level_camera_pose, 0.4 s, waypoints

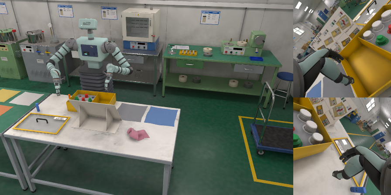R -858 1080 1929, 0 100 0, 21 0 -98, 39, tips 12 13 105, 18 65 105, 3 66 106. L -383 1033 1969, 0 100 -1, 17 1 99, 60, tips 13 -3 105, 17 -76 105, 3 -76 105. Base. Camera 1232, 0 50 87, 100 -1 0
R285770732500600500521500402039t500500500i500500500m500500500 L404758742500600499517501599060t500500500i500500500m500500500 B500500500

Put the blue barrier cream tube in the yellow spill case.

R250773717499600500493500400039t500499500 Li500501501
